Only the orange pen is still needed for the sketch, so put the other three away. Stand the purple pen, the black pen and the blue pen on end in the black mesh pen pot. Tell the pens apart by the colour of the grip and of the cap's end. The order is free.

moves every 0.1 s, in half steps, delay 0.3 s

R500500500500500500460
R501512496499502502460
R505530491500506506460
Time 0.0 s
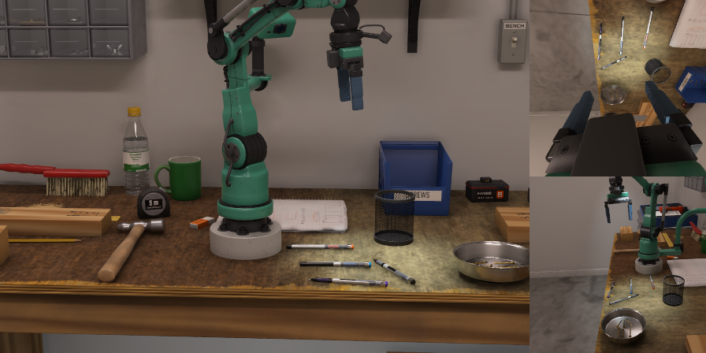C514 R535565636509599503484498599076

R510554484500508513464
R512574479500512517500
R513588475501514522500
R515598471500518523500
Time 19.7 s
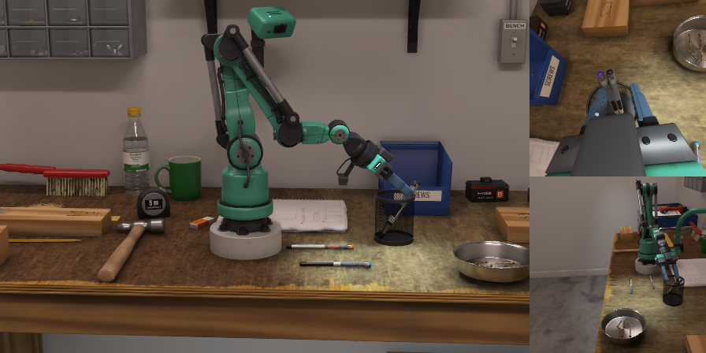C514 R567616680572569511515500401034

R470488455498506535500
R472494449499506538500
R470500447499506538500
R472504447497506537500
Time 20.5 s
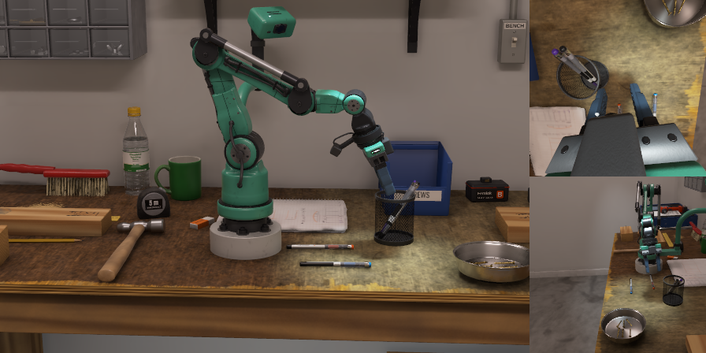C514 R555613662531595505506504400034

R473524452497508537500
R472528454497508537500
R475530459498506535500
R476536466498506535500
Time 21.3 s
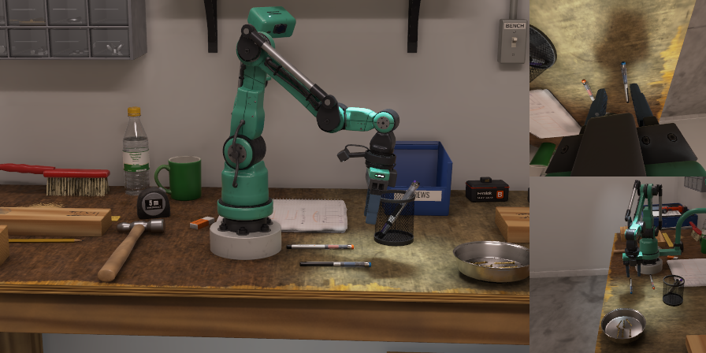C514 R544624645480598503495502400034

R491520497499502515500
R496512499499500508500
hold
hold
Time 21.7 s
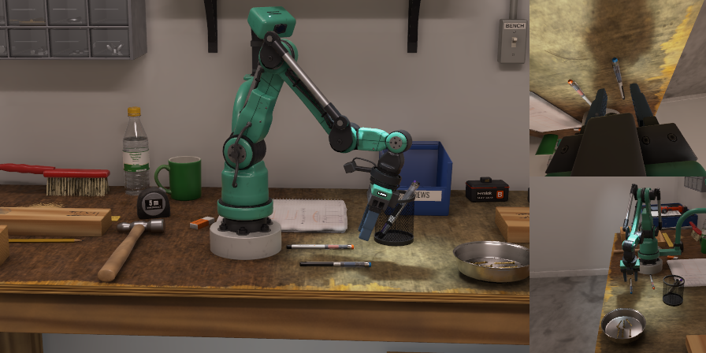C514 R541630643465594503492500400034

hold
R497514501
R496530501
R494540500
R494544500
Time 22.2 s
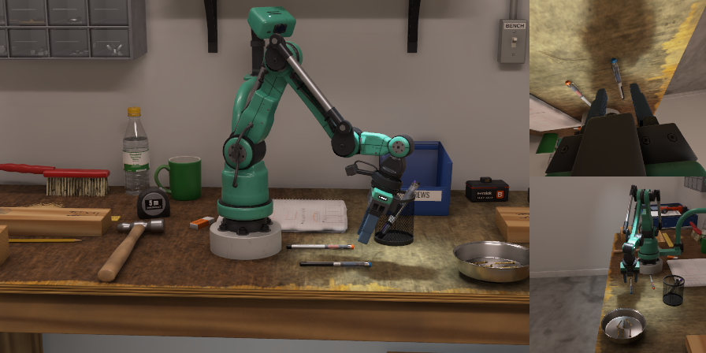C514 R541630643464593503492500400034

R493540502
R494532500
R496524501
R497518501
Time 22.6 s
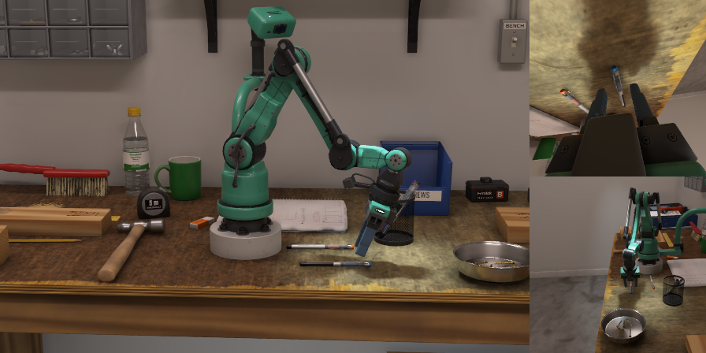C514 R540638643464593503492500400034

hold
R500502500
hold
hold
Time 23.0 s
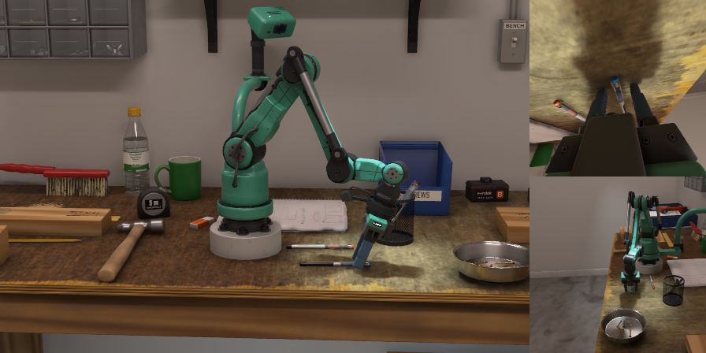C514 R539643643464593503492500400034

R500500500500500500466
hold
hold
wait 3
R500502500
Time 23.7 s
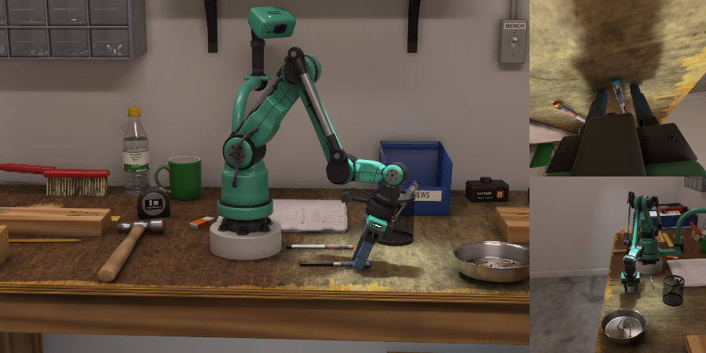C514 R539643643464593503492500400018

hold
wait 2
R502486501500498494500
R505466504501498485500
R509444510501496475500
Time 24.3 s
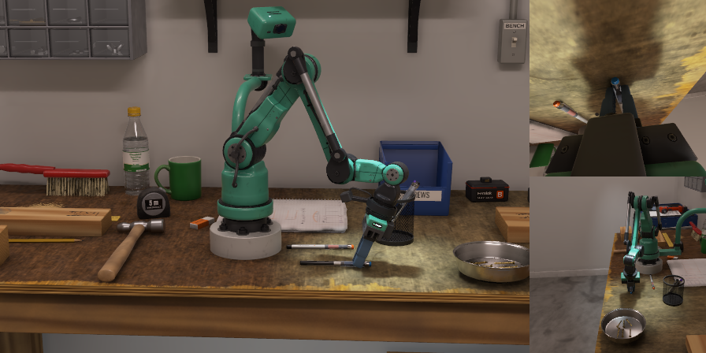C514 R539643643464593503492500400009

R515430516501496468500
R522422527503494463500
R526420533503494463500
R528420540502494460500
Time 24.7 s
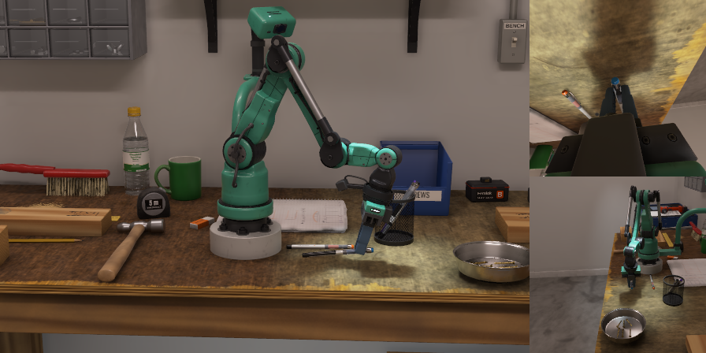C514 R541633645479598502495501400009

R529422543502494460500
R532424548502494460500
R533426548504494461500
R534428553504494461500
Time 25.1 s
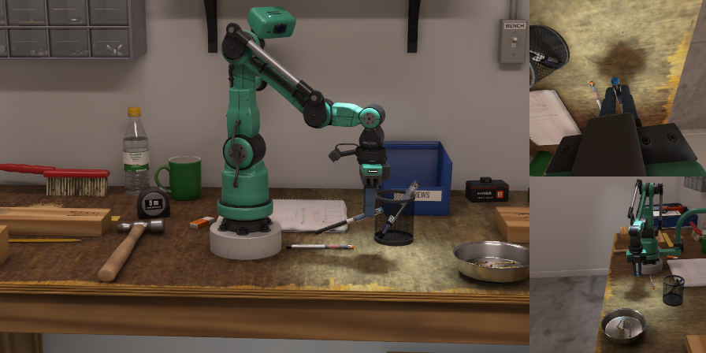C514 R547617652506600503500503400009

R535428555504494461500
R536430558501494462500
R538432559502494460500
R539436561502494460500
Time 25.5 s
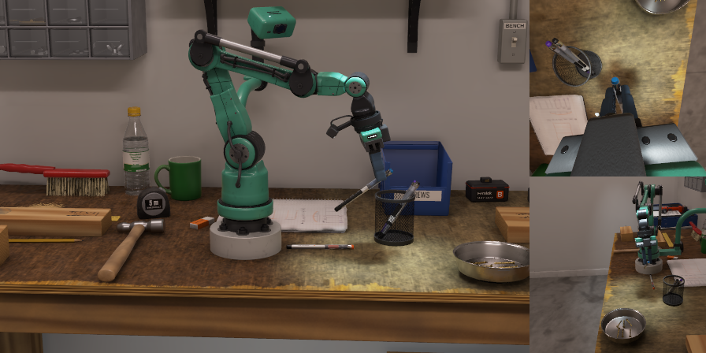C514 R554602663533594505505504400009

R538440565504494461500
R539448568503494463500
R539456568503494463500
R533480561502494467500
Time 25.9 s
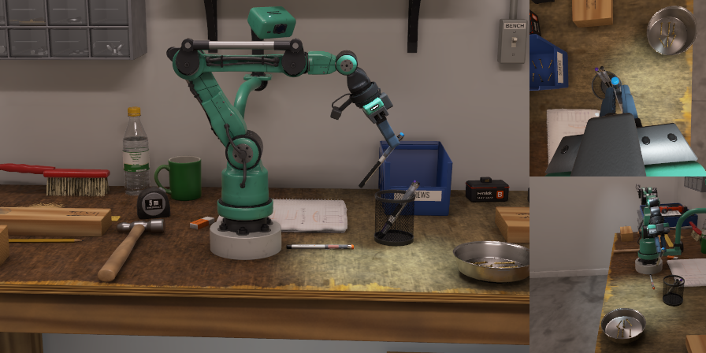C514 R563587677559580508510502401009

R525504549501494473500
R514522531501496479500
R505526515502498484500
R501518504
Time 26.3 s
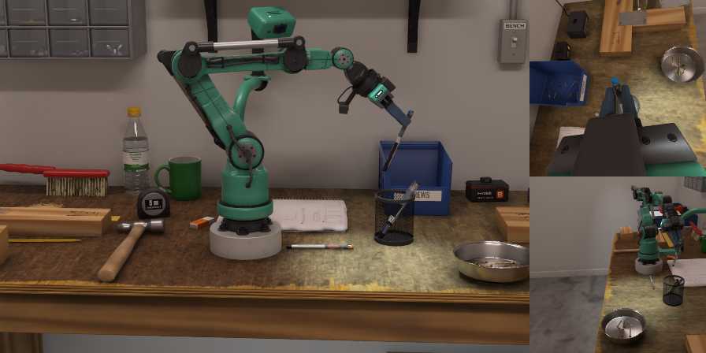C514 R569584687574567511514501401009

hold
hold
hold
R498516499
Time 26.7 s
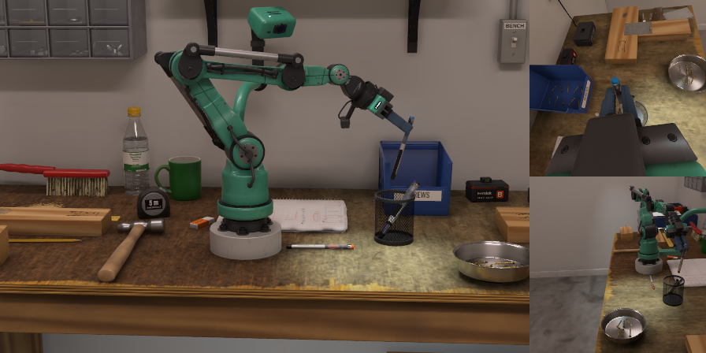C514 R569587689578561512515500401009

R496534499
R496552499
R496562499
R494568498
R494572500
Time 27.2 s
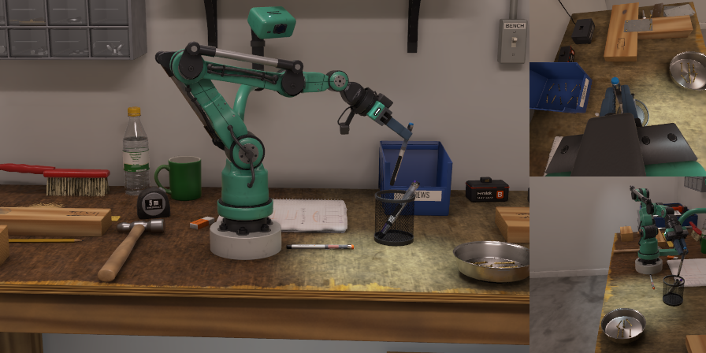C514 R569593689578561512515500401009

R494566500
R494558500
R494548498
R496542499
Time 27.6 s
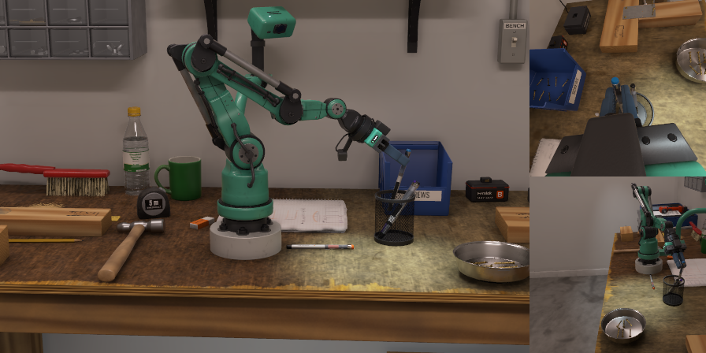C514 R568607689578561512515500401009

R496530499
R498520499
R498512499
hold
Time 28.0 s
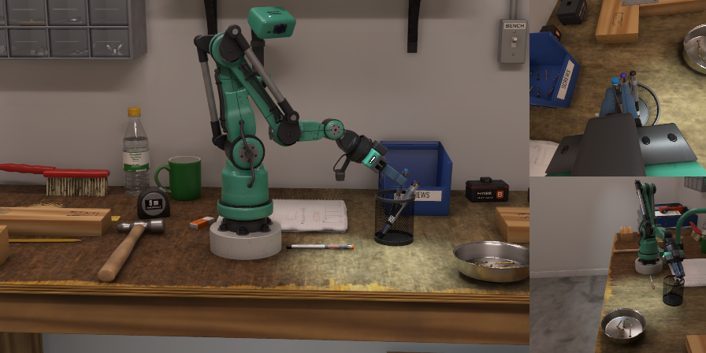C514 R567616689578561512515500401009

hold
hold
R500500500500500500525
hold
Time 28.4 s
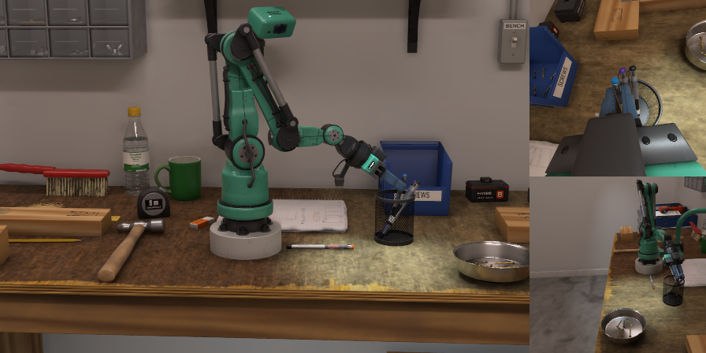C514 R567617689578561512515500401009

hold
hold
hold
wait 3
R497482501500500500540
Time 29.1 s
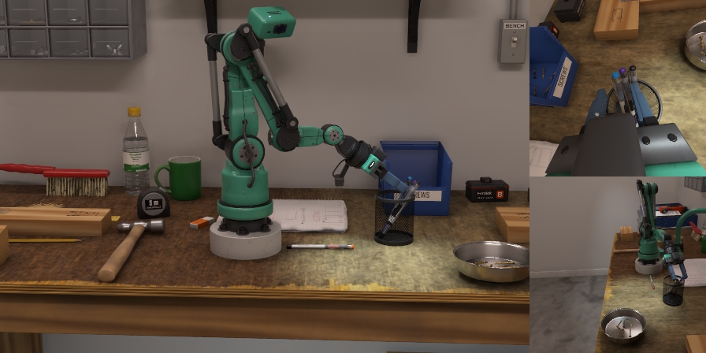C514 R567617689578561512515500401034

R494464500500500500540
R490446498500500500521
R488436498
R486426497
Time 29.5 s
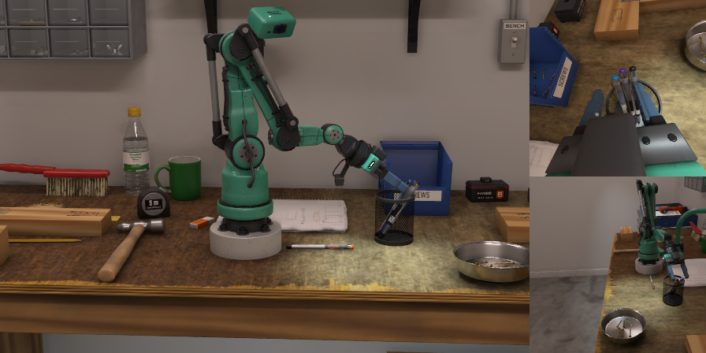C514 R566615689578561512515500401066

R484420496
R484424496
R487434500
R490448498
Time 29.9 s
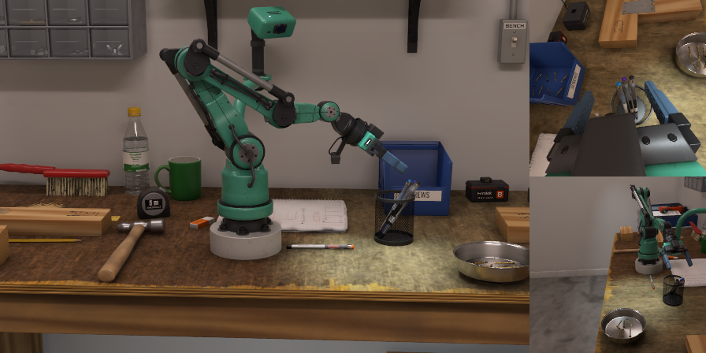C514 R564601688578561512515500401076

R492458499
R496474499
hold
hold
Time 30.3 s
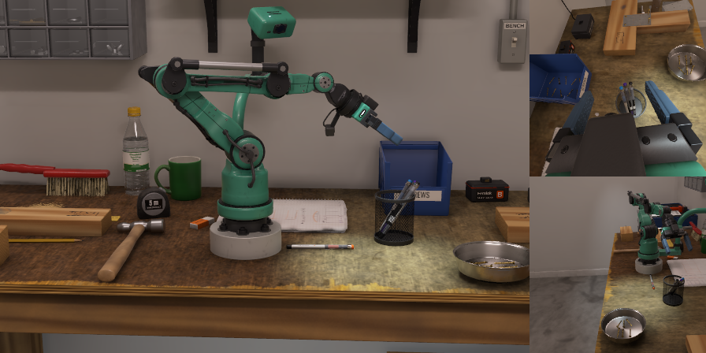C514 R561589688578561512515500401076

hold
hold
hold
hold
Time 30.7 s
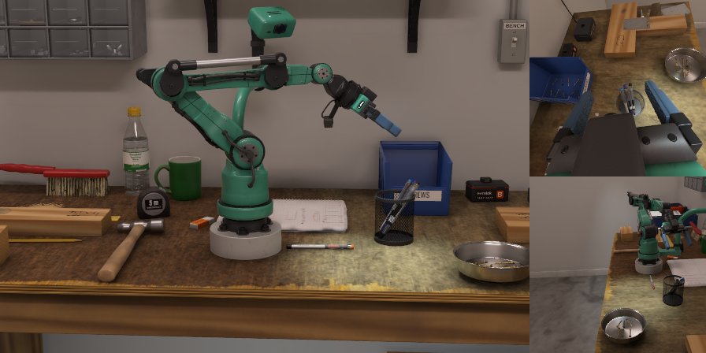C514 R561587688578561512515500401076

hold
hold
hold
hold
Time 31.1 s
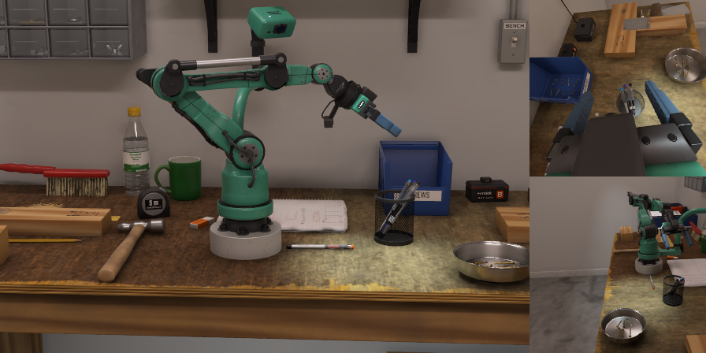C514 R561587688578561512515500401076

hold
hold
hold
hold
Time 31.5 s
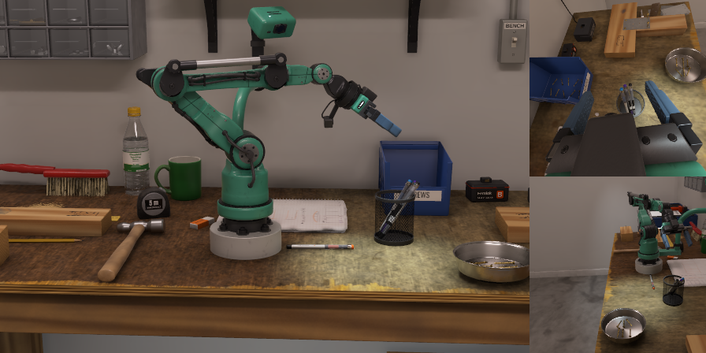C514 R561587688578561512515500401076

done
